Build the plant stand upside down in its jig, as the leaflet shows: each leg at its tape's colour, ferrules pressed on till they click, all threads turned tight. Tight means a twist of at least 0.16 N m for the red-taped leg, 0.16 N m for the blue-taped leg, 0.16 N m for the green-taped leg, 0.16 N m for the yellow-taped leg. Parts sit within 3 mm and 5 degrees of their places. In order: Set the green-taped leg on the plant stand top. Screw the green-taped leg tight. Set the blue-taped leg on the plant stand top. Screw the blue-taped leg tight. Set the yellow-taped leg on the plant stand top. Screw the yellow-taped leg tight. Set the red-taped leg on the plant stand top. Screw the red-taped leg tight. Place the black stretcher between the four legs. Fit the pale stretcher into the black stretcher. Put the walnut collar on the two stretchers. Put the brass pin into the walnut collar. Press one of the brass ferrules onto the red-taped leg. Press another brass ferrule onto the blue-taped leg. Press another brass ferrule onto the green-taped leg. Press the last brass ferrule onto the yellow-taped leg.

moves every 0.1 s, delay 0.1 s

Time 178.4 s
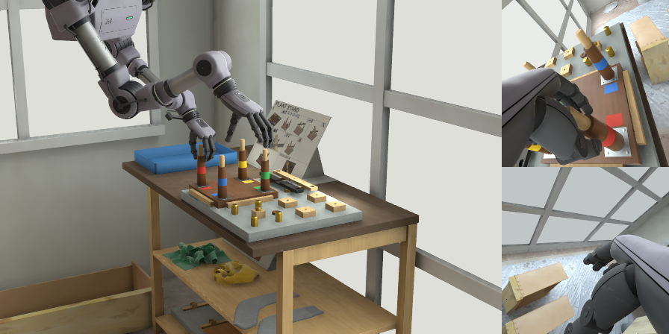C516 R499622752500600500593500464096t515488623i526605624m505606625r484606622l460602603e412604798 L454680926499600500417499555035t515478625i523429625m505429626r489460566l473462559e377581962

L500500499501462499500
L500500499501461499500
L501500499501459499500
L500501499501455499500
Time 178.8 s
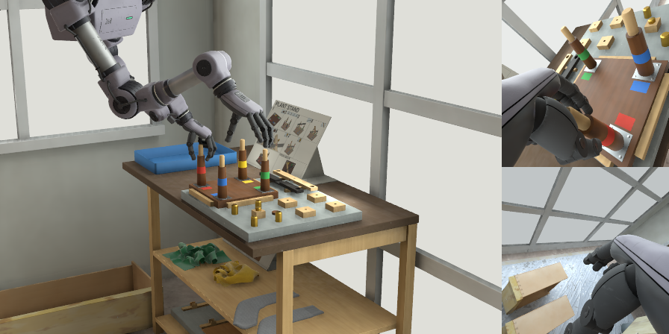C516 R499622752500600500593500464096t515488623i526605624m505606625r484606622l460602603e412604798 L454680926499600500400499502035t515478625i523429625m505429626r489460566l473462559e365587947

L501500500501449499500
L501500500501443499500
L501500499501441500500
L500500499501441500500
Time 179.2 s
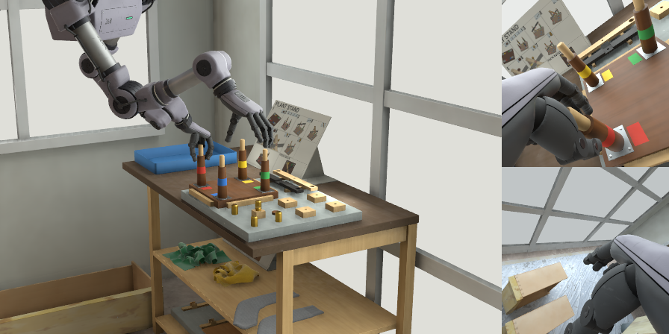C516 R499623752500600500593500464096t515488623i526605624m505606625r484606622l460602603e412604798 L454680926500600499427499432035t515478625i523429625m505429626r489460566l473462559e363595929

L500500500501443501500
L500500500501442501500
L500500499501441501500
L500499499501441501500
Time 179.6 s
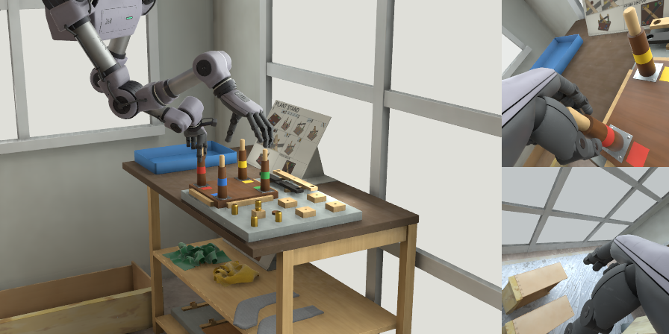C516 R499622752500600500593500464096t515488623i526605624m505606625r484606622l460602603e412604798 L454680925501600499503499400035t515478625i523429625m505429626r489460566l473462559e375606915

L501499501501441502500
L501499501501452502500
L501499500501476502500
L499499500500492502500
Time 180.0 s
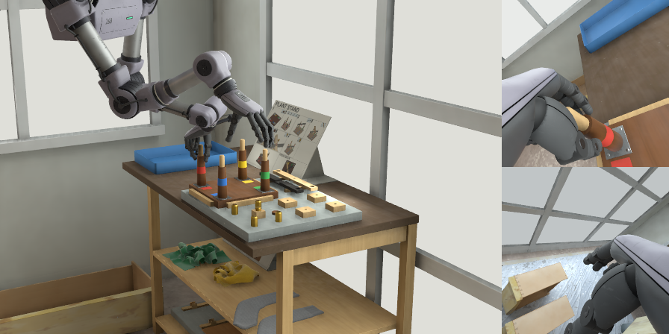C516 R499622752500600500593500464096t515488623i526605624m505606625r484606622l460602603e412604798 L454680926501600500569500427035t515478625i523429625m505429626r489460566l473462559e392611916

hold
L500500500
Lt500496500i500503500m500504500
Lt500494500i500505500m500505500
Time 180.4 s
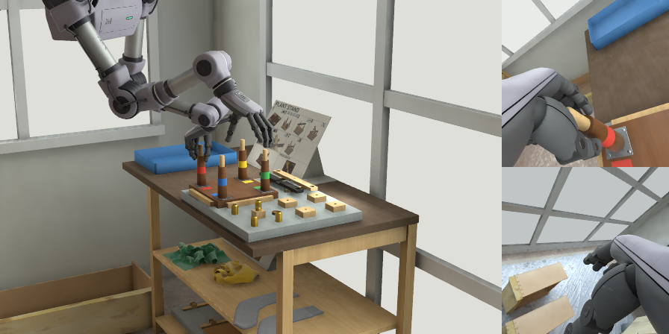C516 R499622752500600500593500464096t515488623i526605624m505606625r484606622l460602603e412604798 L454680926500600500571500429035t515478625i523429625m505429626r489460566l473462559e394612917

Li500505500m500506500
L500500500500501500500t500495500i500505500m500506500
Lt500500499i500505500m500506500
L500500500500502500500t500499500i500501500m500501500
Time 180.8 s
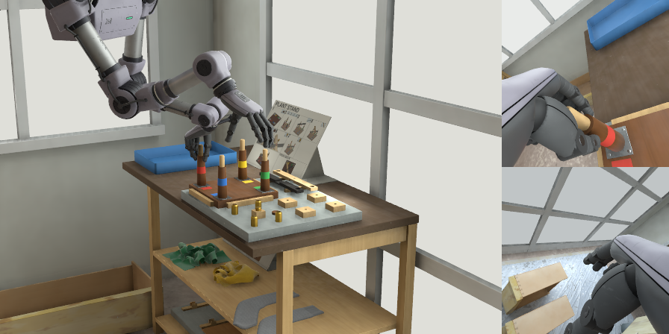C516 R499622752500600500593500464096t515488623i526605624m505606625r484606622l460602603e412604798 L454680925500600500570500429023t515473625i522434626m505436626r489460566l473462559e394612917

L500500500500506500500t501486496i500506498m500505497r500500499l500500499
L501500500500515500500t503471490i499512496m500511494r500500497l500500497
L500500500500527500500t504463484i499518493m500517491
L500500501500540499500t504465485m500516492r500500497l500500498
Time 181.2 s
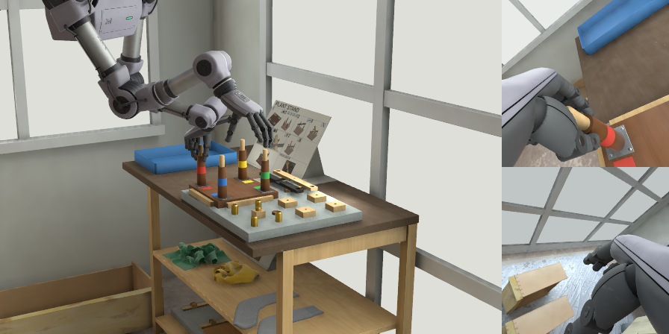C516 R499622752500600500593500464096t515488623i526605624m505606625r484606622l460602603e412604798 L454680925499600500562500422021t515471624i522435625m505437625r489460565l473462558e392611916

L500500501500547499500i499518493m500517492r500500497l500500498
L500499501500551499500l500500498
L500500501500551499500r500500497l500500498
L500500501500551499500
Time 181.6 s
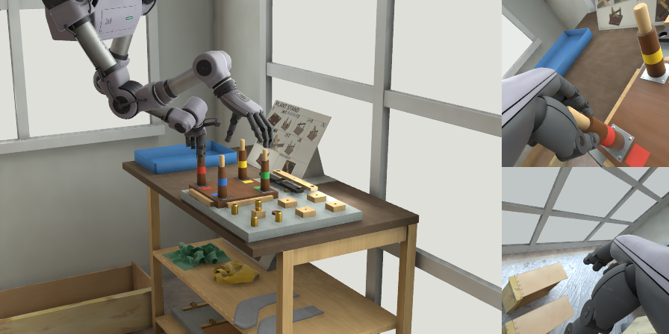C516 R499622752500600500593500464096t515488623i526605624m505606625r484606622l460602603e412604798 L454680925499600500493500400019t515471624i522436625m505437625r489460561l473462555e378607914

L500499500500551499500r500499497l500499498
L500499500500553499500
L501500500499552499500
L501499500499551500500r500499498l500499498
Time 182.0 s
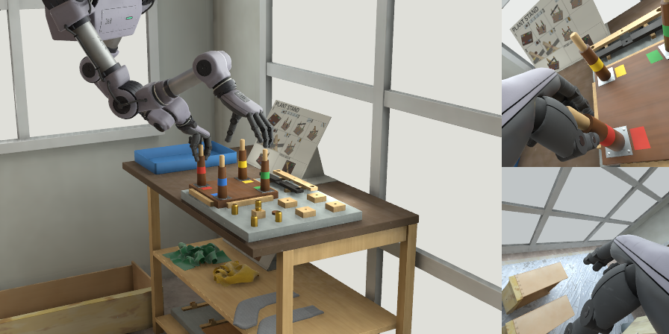C516 R499623752500600500593500464096t515488623i526605624m505606625r484606622l460602603e412604798 L454680926499600501433500426019t515471624i522435625m505437625r488459558l473461553e365598923

L500499500499551500500
L500500500499551500500
L500499500498548500500
L500499500498543499500
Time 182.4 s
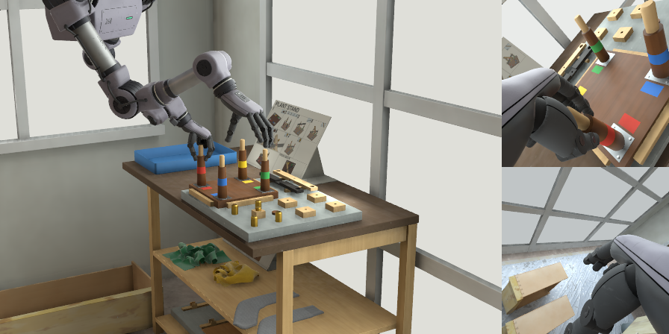C516 R499622752500600500593500464096t515488623i526605624m505606625r484606622l460602603e412603798 L454680926499600501400499501019t515470624i522435625m505437625r488458556l472461551e363589942

L501500500499538500500
L501500500500537500500
L500499500500537500500
L500500500500538501500
